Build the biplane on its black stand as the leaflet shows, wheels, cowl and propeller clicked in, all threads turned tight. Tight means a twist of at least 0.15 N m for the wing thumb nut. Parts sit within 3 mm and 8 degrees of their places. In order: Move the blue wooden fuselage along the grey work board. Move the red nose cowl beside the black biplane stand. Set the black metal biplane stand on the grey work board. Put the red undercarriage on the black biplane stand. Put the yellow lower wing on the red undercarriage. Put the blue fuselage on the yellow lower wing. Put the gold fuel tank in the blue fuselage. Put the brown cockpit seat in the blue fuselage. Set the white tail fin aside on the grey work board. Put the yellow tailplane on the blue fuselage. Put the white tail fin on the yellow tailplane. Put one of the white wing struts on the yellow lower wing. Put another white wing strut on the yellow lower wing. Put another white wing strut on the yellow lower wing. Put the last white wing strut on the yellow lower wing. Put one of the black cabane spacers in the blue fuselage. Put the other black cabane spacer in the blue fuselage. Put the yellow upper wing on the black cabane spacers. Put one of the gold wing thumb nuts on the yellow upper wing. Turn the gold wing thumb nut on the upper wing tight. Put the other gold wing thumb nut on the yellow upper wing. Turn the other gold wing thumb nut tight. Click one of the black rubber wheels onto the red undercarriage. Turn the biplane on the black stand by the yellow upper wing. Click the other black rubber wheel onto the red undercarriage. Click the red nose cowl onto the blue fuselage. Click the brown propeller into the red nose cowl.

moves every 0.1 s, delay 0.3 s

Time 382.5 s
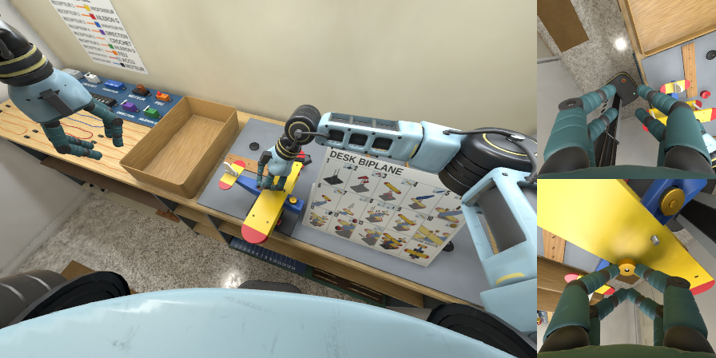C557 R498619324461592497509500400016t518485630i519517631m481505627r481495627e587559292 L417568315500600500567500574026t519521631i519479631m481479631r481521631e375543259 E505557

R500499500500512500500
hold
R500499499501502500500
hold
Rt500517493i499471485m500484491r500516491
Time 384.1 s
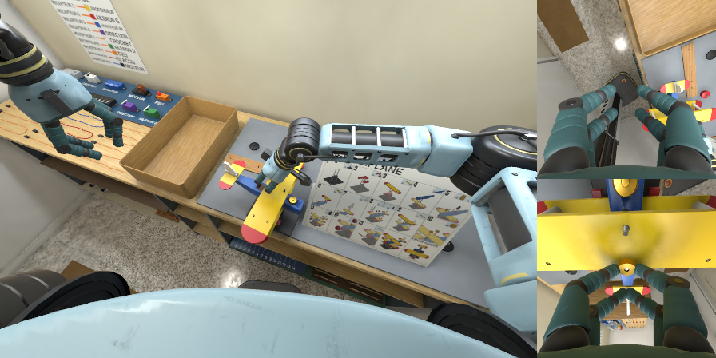C557 R498619326468592522444500417016t519484630i519517631m481506627r481495627e588557292 L417568315500600500567500574026t519521631i519479631m481479631r481521631e375543259 E505557

R502500501500522500500i499473486m500485491
R501500501500513500500t500516494i499474487m500485492r500514492e493499503
Ri499474487m500486492
Rt500515494i499475488m500486493r500513493
hold
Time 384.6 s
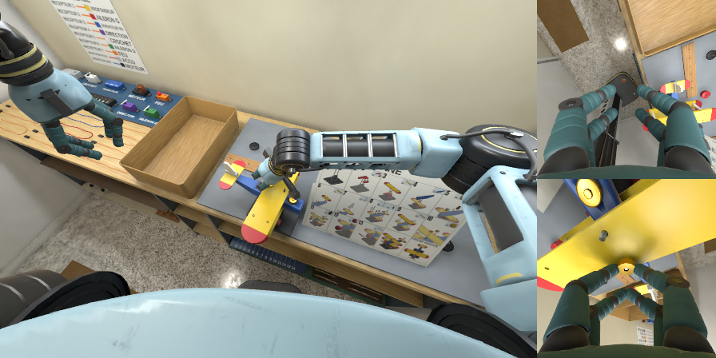C557 R499619327479592533415500447016t519484631i519516631m481506627r481495627e585558293 L417568315500600500567500574026t519521631i519479631m481479631r481521631e375543259 E505557

hold
R500500499
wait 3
Rt500509497i500485494m500492496r500508496
R500499500500497500500t500502499i500497499m500499499r500501499
R500499499500488500500t500498500i500502500m500502500r500498500
R499498498500475500500t500497500i500504500m500504500r500496500
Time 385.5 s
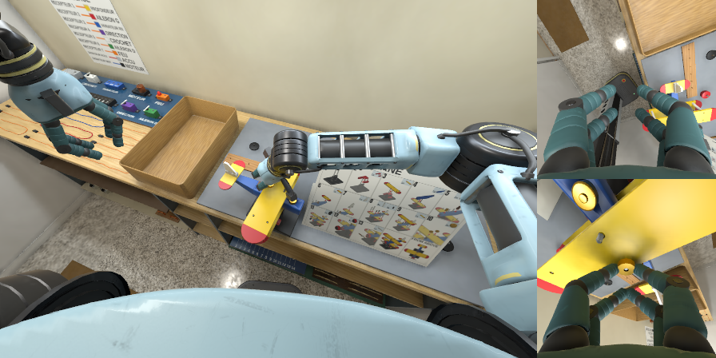C557 R499619327480592534414500450017t519483631i519516631m481506628r481495628e584557293 L417568315500600500567500574026t519521631i519479631m481479631r481521631e375543259 E505557

R498498496500457499500t500495500i500505500m500509501r500491501
R498497495500442499500t499495500m500511502r500489502
R499497493500433500500t499498500i500502500m500510502r500490502
R500498493500429501500m500507502r500493502
R501499492500428501500t500501500r500495501
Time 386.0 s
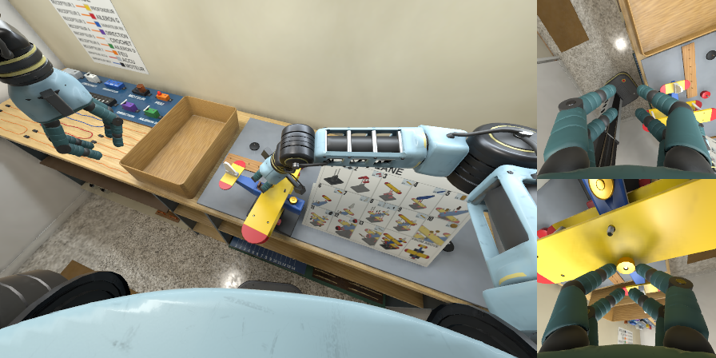C557 R498619326469592522445501417028t519478631i519521631m481514629r481486629e588557292 L417568315500600500567500574026t519521631i519479631m481479631r481521631e375543259 E505557

R501499492500428500500m500503501r500497501
R502499492500428500500r500498501
R504499493500428500500
R505499494500428501500
R507499494499428500500
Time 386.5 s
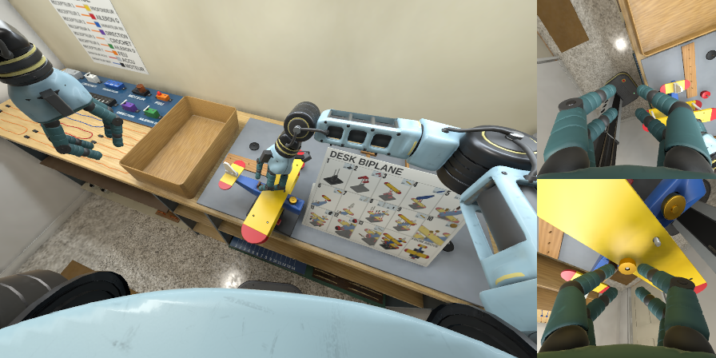C557 R498619323465593486537500407028t519478631i519522631m481521631r481479630e585558293 L417568315500600500567500574026t519521631i519479631m481479631r481521631e375543259 E505557

R507500495500428500500
R508501497500430500500
R507502499500440500500
R506501500500454500500
R504501499501472500500
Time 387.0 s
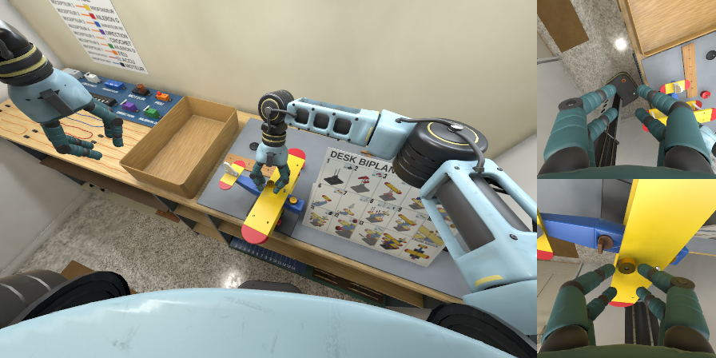C557 R502619320500592461600500501028t519478631i519522631m481522631r481478631e564558298 L417568315500600500567500574026t519521631i519479631m481479631r481521631e375543259 E505557

R503500499501487500500
R502500499
hold
hold
hold
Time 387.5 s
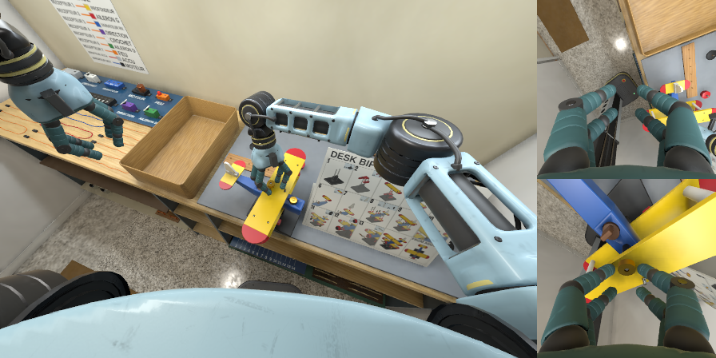C557 R503619320517592465590500543028t519478631i519522631m481522631r481478631e558557298 L418568315500600500567500574026t519521631i519479631m481479631r481521631e375543259 E505557

hold
hold
R501500498
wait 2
Rt500504500i500495500m500495500r500505500
hold
Rt500504500i500495500r500505500
R501499499500501500500t500504500i500499500m500495500r500505500
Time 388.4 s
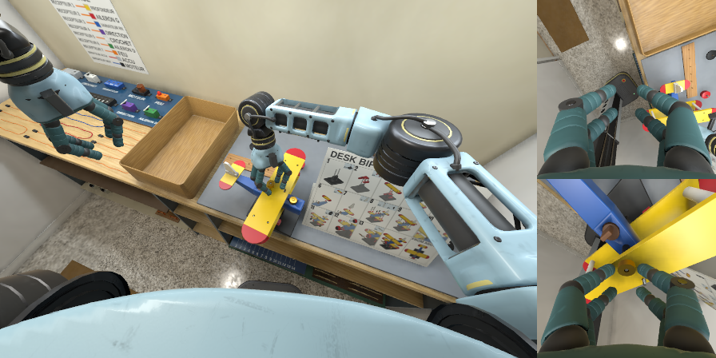C557 R503619320517592465590500543026t519479631i519521631m481521631r481479631e558557298 L417568315500600500567500574026t519521631i519479631m481479631r481521631e375543259 E505557

Rt500501500i500498500m500499500r500501500
Rt500508497i500486495m500488496r500512495
Rt500516493i500474488m500478489r500523488
R501500499500501500500t500521490i500467481m500471483r500529483
R500499498500503500500i500468482m500480487r500520487
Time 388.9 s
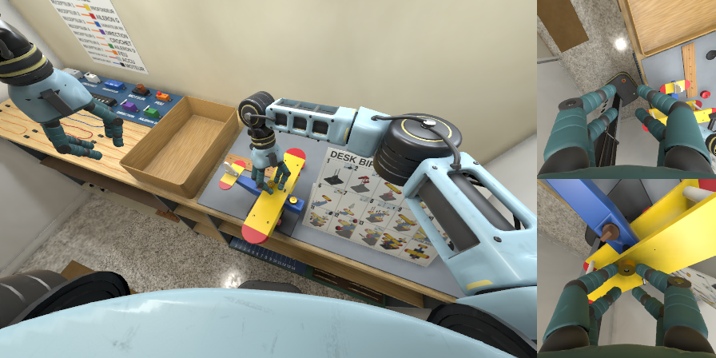C557 R503619320517592465591500542019t519482631i519518631m481514630r481486630e558557298 L417568315500600500567500574026t519521631i519479631m481479631r481521631e375543259 E505557

R500499498500507500500t500521490i500467482m500480487r500520488
R499499498500515500500m500480488
R499499498500523500500
R498499498500528501500
R498499498500529501500
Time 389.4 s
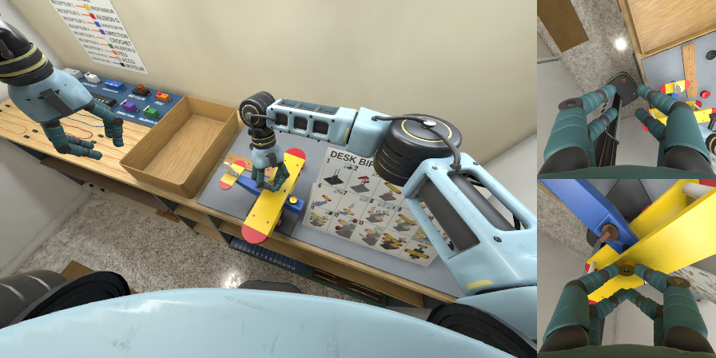C557 R503620320514592463594499534016t518484630i519516631m481506627r481495626e559558298 L417568315500600500567500574026t519521631i519479631m481479631r481521631e375543259 E505557

R498499499500525501500
R499499499500519500500
R500499499500511500500
hold
hold
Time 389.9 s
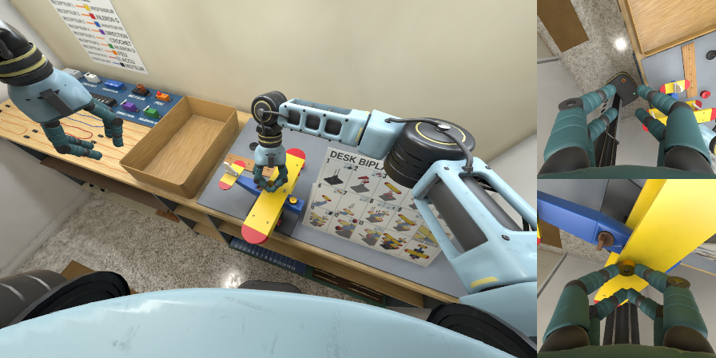C557 R501620320500592461600500499016t518484630i519516631m481506627r481495627e564559298 L417568315500600500567500574026t519521631i519479631m481479631r481521631e375543259 E505557

hold
R500499499500507500500
R499499499500514500500
R498499499500523500500
R498499499501529500500
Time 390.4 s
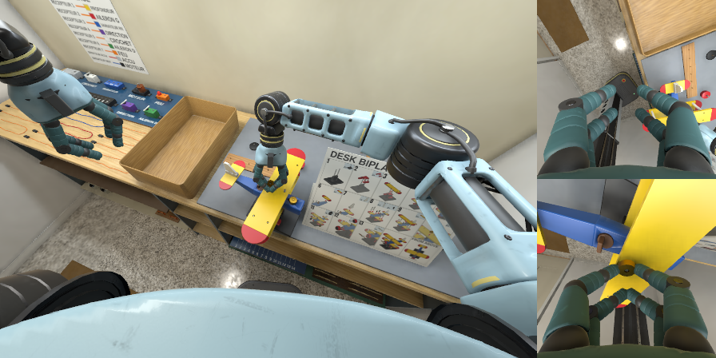C557 R501620320497592461600500490016t518484630i519517631m481506627r481495627e566559298 L417568315500600500567500574026t519521631i519479631m481479631r481521631e375543259 E505557

R498499500501532500500
R498499500500533501500
R498499500500533501500
R498499500500533501500e521498495
R498499500500528500500
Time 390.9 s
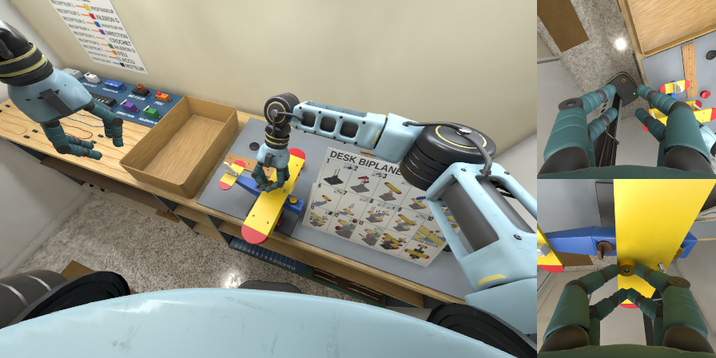C557 R500620320483592465589499455016t518484630i519517631m481506627r481495627e571560297 L417568315500600500567500574026t519521631i519479631m481479631r481521631e375543259 E505557

R499499500500522500500
R499499500500513500500
hold
hold
hold
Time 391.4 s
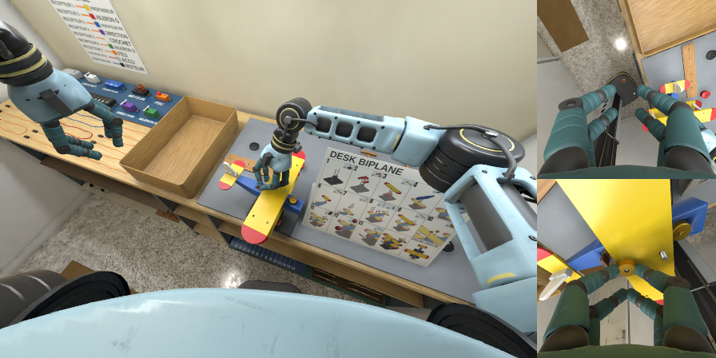C557 R498620321470592476562499421016t518484630i519517631m481506627r481495627e580560294 L417568315500600500567500574026t519521631i519479631m481479631r481521631e375543258 E505557

Rt500515494i500474487m500484491r500515491
R500498498500498500500t500505499i500491497m500494498r500505498
R501497498500489500500t500499500i500501500m500501500r500499500
R502496497501477501500t500497500i500503500m500503500r500497500
R503496496501460500500t500496500i500504500m500504500r500496500
R505498496500449500500t500497500
R505500496500450500500t500499500i500501500m500505501r500495501
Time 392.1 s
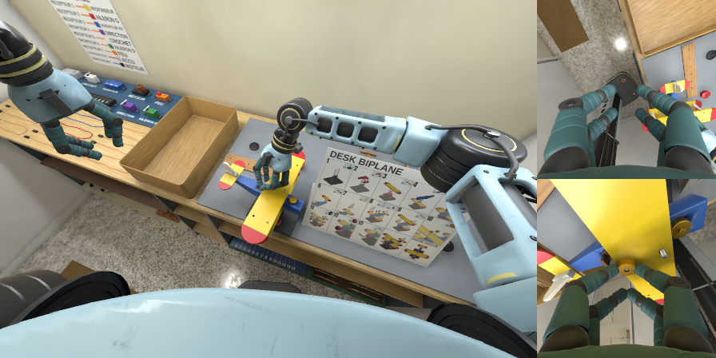C557 R499619321471592474566499425020t518482630i519519631m481507628r481494627e578560295 L417568315500600500567500574026t519521631i519479631m481479631r481521631e375543258 E505557

R505503497500460500500m500508502r500491502
R504502498500475500500t500499501m500509503r500490503
Rm500507502
Rr500495502
Rm500503501r500497501
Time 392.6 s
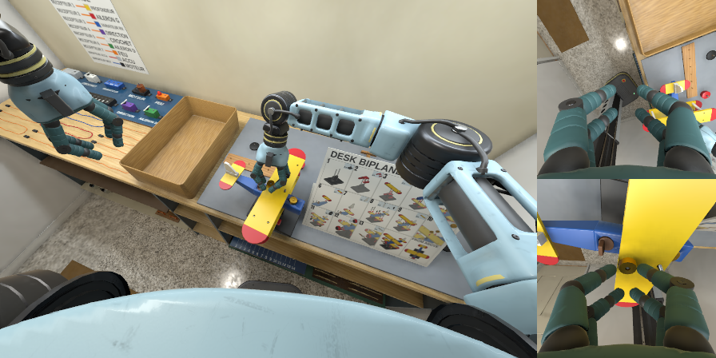C557 R501619320493592462598500481026t518480630i519522631m481514629r481486628e567559297 L417568315500600500567500574026t519521631i519479631m481479631r481521631e376543259 E505557

Rr500497501
Rt500505500i500495500m500497501r500504501
Rm500496500r500504500
R501500499t500506500i500495500m500495500r500505500
Rt500505498i500491497m500492497r500508497
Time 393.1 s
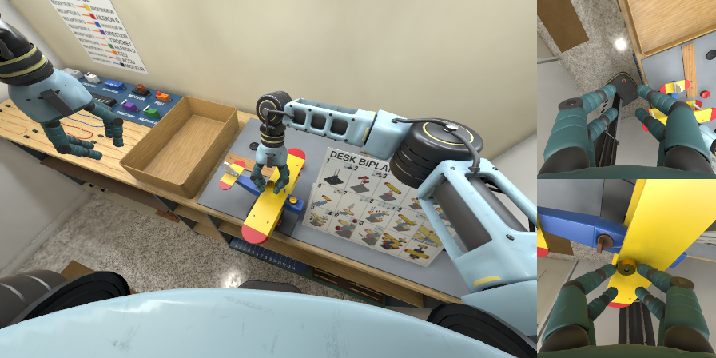C557 R501619320495592461599500487025t518480631i519521631m481520631r481480631e566559298 L417568315500600500567500574026t519521631i519479631m481479631r481521631e375543259 E505557

R501500499500501500500t500516493i500474488m500477489r500524489
Rt500525486i500462476m500466478r500534478
Rt500524487i500464478m500473482r500527482
Rt501523489i500465480m500478487r500522487
R501499499501501500500m500479487r500521487
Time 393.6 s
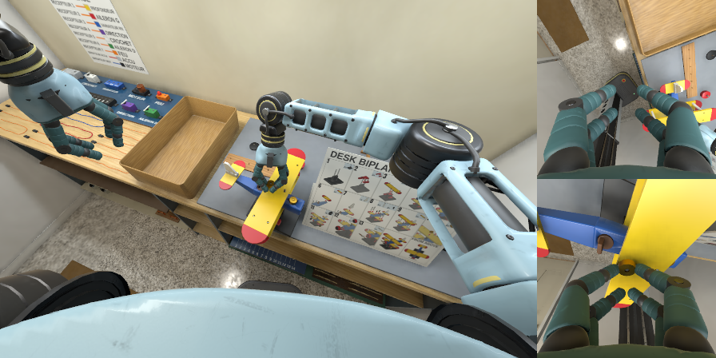C557 R501620320495592461599500486016t518484630i519517631m481505626r481495626e566559298 L417568315500600500567500574026t519521631i519479631m481479631r481521631e375543259 E505557

R501499499501504500500t501522490i500466481m500479488r500520488
R501499499500508501500t500521490m500480488
R500499500500515501500i500467482m500481488r500519488
R499499500500523500500t500520491i500468483m500482489r500518489
R499499500500528500500i500469484
R499499500500529500500m500482490r500517490
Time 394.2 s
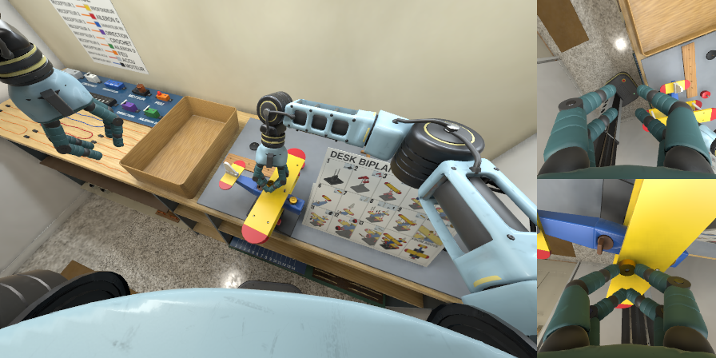C557 R501620320493592462598500482016t518485630i519517631m481505627r481495627e567559298 L417568315500600500567500574026t519521631i519479631m481479631r481521631e375543259 E505557

R499499500500525500500t501520491m500483490
R499499500500520500500
R499499498500512501500t501519491i500470485
R499499497t500518492i500471486m500484491r500516491
Rt500517492i500472486m500485491r500515491
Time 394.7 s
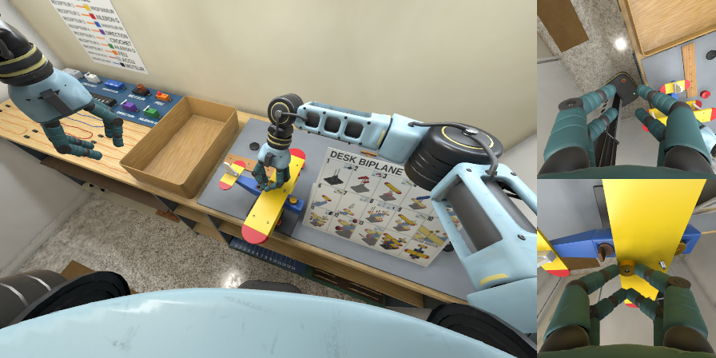C557 R500620321480592467585500448017t518484631i519517631m481505627r481495627e574560296 L417568315500600500567500574026t519521631i519479631m481479631r481521631e375543259 E505557

Rt500517493m500485492r500515492
R499499497500500500500t500516493
R500499498
hold
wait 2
R499499497t500514494i500476489m500487493r500513493
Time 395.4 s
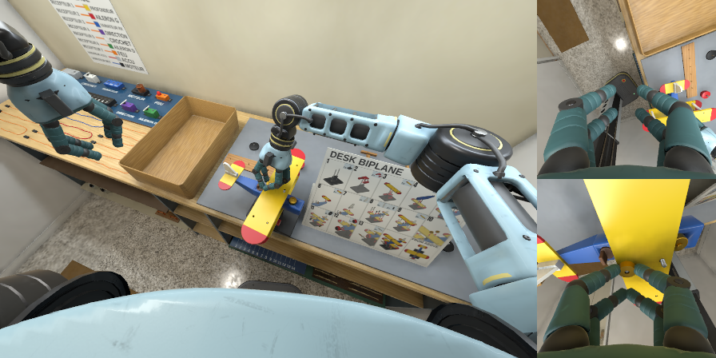C557 R499619321476592469579500439015t518485630i519517631m481505627r481495627e576560295 L417568315500600500567500574026t519521631i519479631m481479631r481521631e375543258 E505557

R499499496500497500500t500506498i500490496m500495497r500505497
R500497496500489500500t500499500i500501500m500501500r500499500
R501496495500477500500t500497500i500503500m500504500r500496500
R503496495500461500500t500496500i500504500m500505500r500495500
R504497496500449500500t500497500i500504500
R505500497500450500500i500502500m500505501r500495501
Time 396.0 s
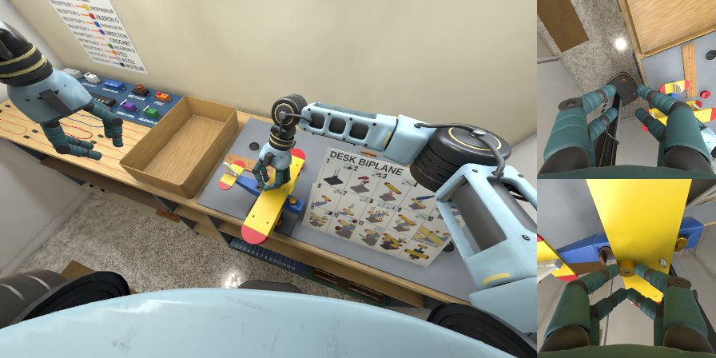C557 R499619321477592468581500442018t519484630i519518631m481506627r481494627e575560295 L417568315500600500567500574026t519521631i519479631m481479631r481521631e375543258 E505557

R505503498500459500500t500499500m500507502r500493502
R504503499500475500500t500499500m500508503r500492503
Rt500499500m500508502r500492502
Rm500506502r500494502
R502499498t500499500
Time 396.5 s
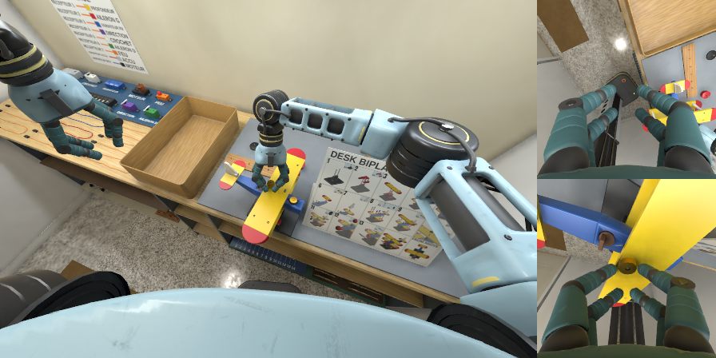C557 R502619320502592461600500507026t519480631i519522631m481514629r481486629e563559298 L417568315500600500567500574026t519521631i519479631m481479631r481521631e376543259 E505557

hold
Rt500504500i500495500m500496500r500504500
hold
Ri500495500m500495500r500505500
Ri500500501m500496500r500504500
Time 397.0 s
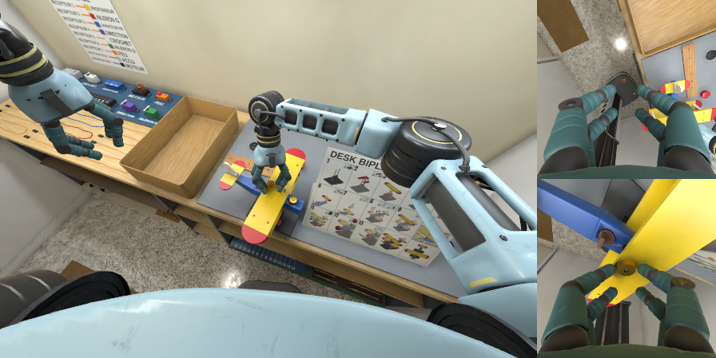C557 R502619320505592461599500512028t519478631i519522631m481521631r481479631e562559298 L417568315500600500567500574026t519521631i519479631m481479631r481521631e375543259 E505557

Rt500505498i500490497m500492497r500508497
Rt500517493i500473487m500476488r500524488
Rt500525487i500462476m500466478r500534478
Rt500525487i500462476
Rt500526486i500460473m500474481r500526481
